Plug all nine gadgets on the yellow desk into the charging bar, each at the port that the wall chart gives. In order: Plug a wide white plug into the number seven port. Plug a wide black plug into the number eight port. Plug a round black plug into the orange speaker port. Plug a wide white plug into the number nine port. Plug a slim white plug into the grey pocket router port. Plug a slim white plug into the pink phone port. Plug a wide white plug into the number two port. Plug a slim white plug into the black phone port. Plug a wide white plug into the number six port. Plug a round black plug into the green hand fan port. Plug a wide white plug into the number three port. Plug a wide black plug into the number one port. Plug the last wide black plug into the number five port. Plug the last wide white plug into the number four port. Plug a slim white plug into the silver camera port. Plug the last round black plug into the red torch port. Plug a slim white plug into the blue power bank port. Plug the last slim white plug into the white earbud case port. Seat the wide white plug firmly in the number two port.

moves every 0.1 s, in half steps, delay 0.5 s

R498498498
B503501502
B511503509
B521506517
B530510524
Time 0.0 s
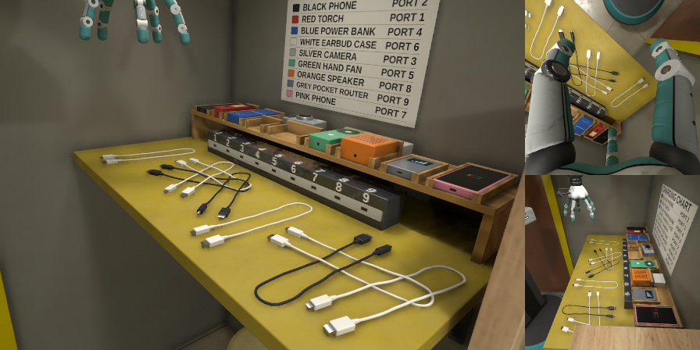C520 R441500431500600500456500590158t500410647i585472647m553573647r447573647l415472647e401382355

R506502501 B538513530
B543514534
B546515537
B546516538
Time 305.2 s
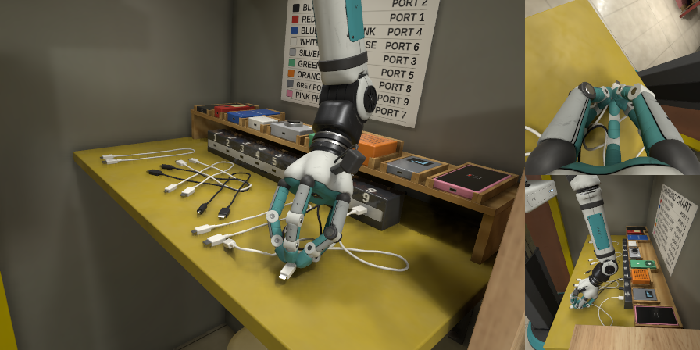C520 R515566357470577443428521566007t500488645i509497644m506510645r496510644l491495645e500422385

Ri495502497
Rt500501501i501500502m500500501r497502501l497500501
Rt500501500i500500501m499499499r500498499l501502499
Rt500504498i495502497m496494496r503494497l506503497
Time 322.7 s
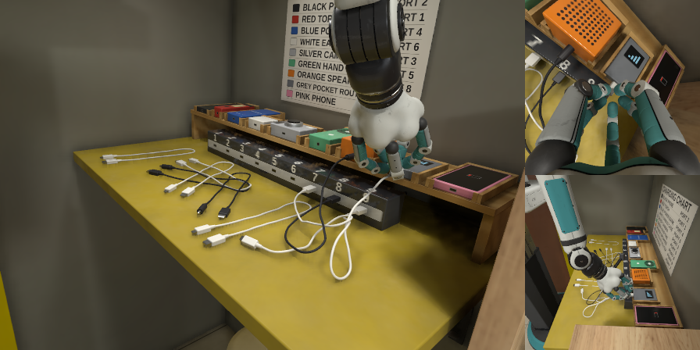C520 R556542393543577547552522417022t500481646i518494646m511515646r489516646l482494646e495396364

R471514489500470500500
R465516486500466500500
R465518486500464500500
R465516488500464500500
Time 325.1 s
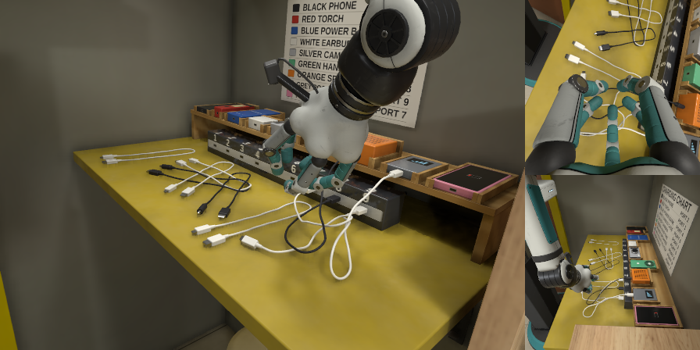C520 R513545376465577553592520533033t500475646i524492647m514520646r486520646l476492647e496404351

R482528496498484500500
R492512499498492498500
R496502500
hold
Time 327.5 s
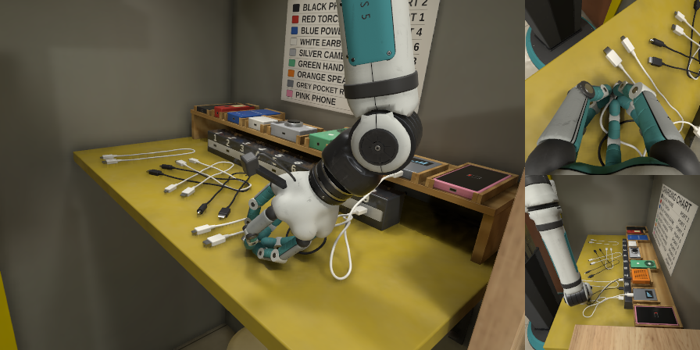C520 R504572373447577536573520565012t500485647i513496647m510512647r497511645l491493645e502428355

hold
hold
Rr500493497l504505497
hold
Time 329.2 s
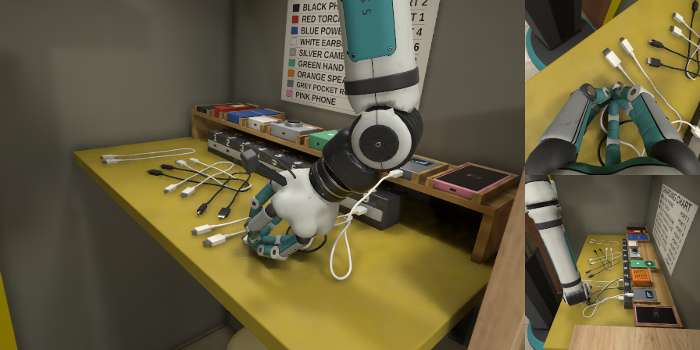C520 R504570373447577536574520565007t500490645i509498645m508510646r495510644l492493644e502426355

Rt500504498i495502497m497495497r502494497l506504497
R498500500i494502497m496494496r503493496l507504496
Rt500505498i493502497m495493496r504492496
hold
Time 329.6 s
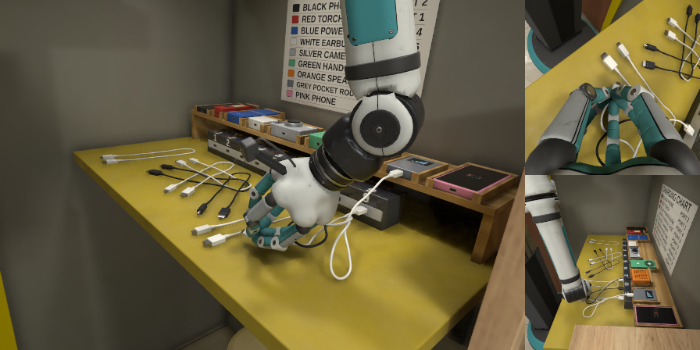C520 R504566373447577536574520565008t500488646i510497645m506510646r494511646l490494646e501422355

hold
R500496498500506500500i493502496l508505496
R503496494500514500500t500505497r504492495
R507494489500522498500l508505495
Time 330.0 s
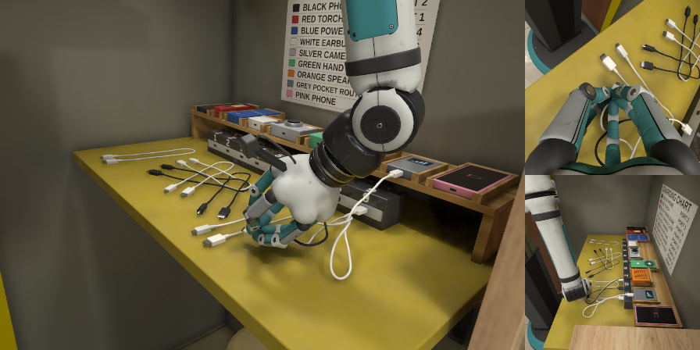C520 R503566373447577536574520565008t500489646i509497645m506509646r494511646l490495646e501422355

R510492485502530498500
R512490483502534500500
R514490483500536500500
R514490485500536500500
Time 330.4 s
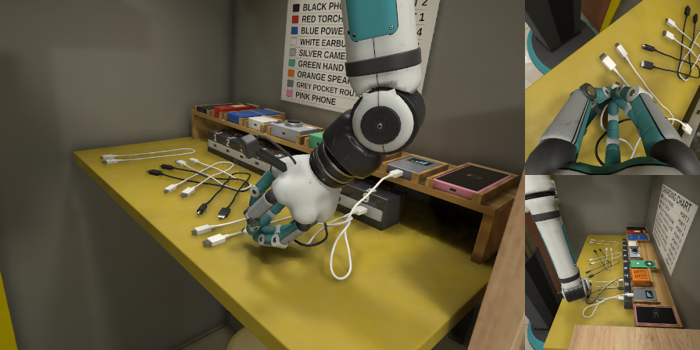C520 R504565373448577538576520562007t500489646i509497645m506509646r494511646l490495646e501422353

R512490485500536500500
R512490483500536500500
R512490483500536500500
R518488484500536498500
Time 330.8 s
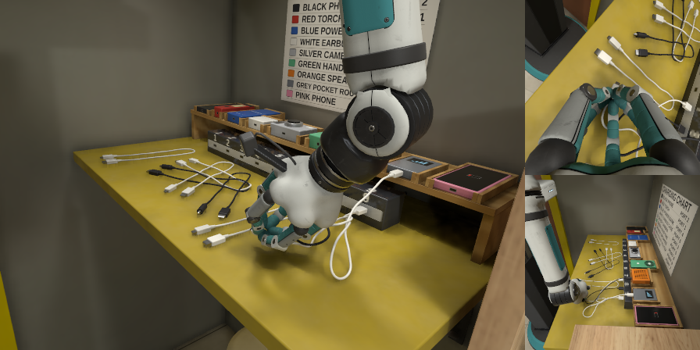C520 R507564370458576549588520543007t500489646i509497645m506509646r494511646l490495646e499420346

R522486484500536498500
R526484483500536500500
R528484483500536500500
R528484483500536500500
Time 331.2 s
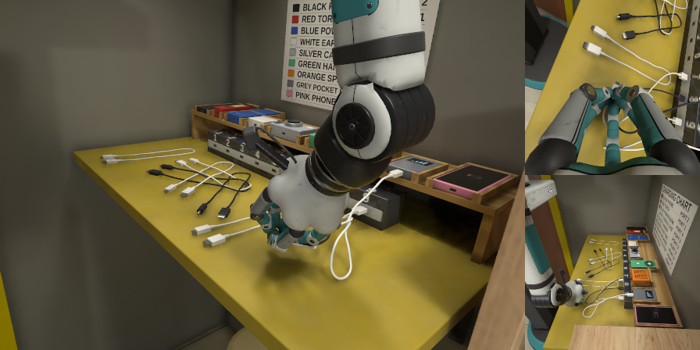C520 R511562367473576559596520517007t500489646i509497645m506509646r494511646l490495646e497417339

R528484483500536500500
R528482483500536498500
R530482483500536498500
R530484487500536500500
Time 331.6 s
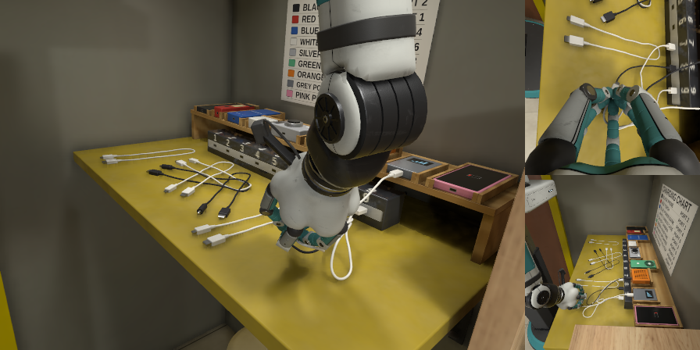C520 R517559363491577564597520490007t500489646i509497645m506509646r494511646l490495646e494414334

R533482492500536500500
R538480498500536500500
R542480505500536498500
R545480509500536498500
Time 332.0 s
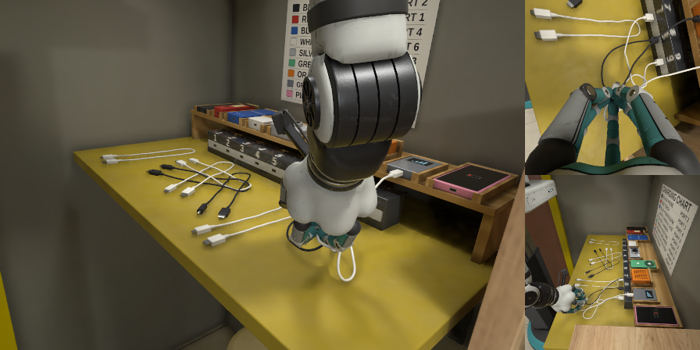C520 R525556359509576564591520464007t500489646i509497645m506509646r494511646l490495646e492410331

R545478511500536500500
R545480513500536498500
R546480517502536496500
R551486528505536493500
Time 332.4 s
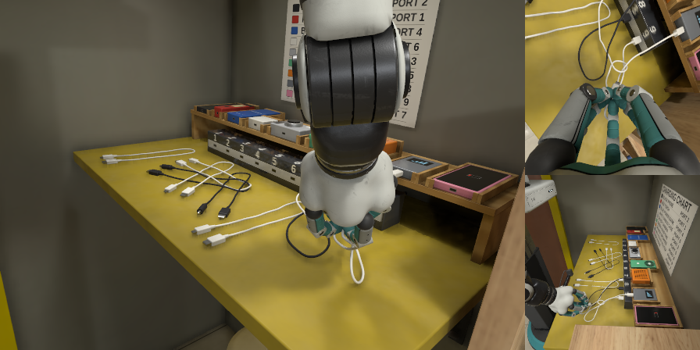C520 R534552358526577559577520440007t500489646i509497645m506509646r494511646l490495646e492406333

R556490539507534489500
R555494547508532487500
R555496548508532487500
R549498546505524489500
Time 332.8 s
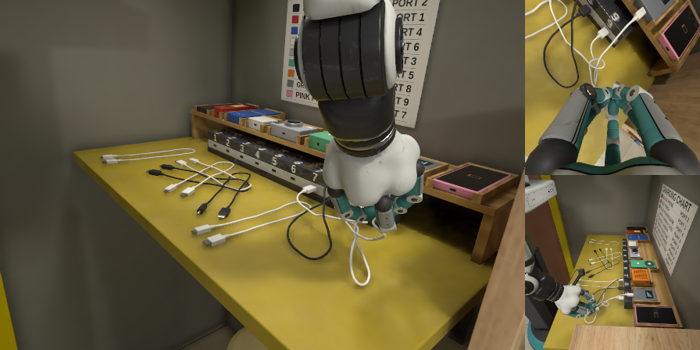C520 R545548360541576550558520421007t500489646i509497645m506509646r494511646l490495646e493402339

R540498539503514490500
R527498525503508494500
R515498514
hold
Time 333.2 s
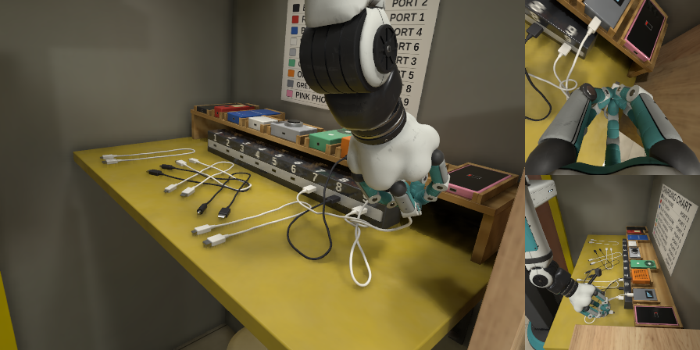C520 R558547368558570541538521410007t500489646i509497645m506509646r494511646l490495646e496405350

R500498502
R498498502
hold
hold
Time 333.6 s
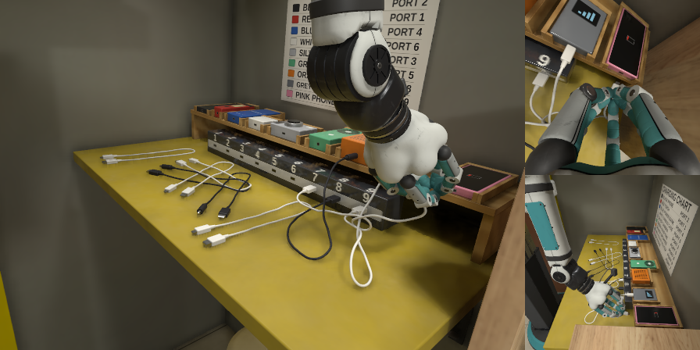C520 R566547375566566536529522407007t500489646i509497645m506509646r494511646l490495646e498407356

hold
R498498500504498502500
R500498498507496505500
R502498496513494510500
R505498494517494512500
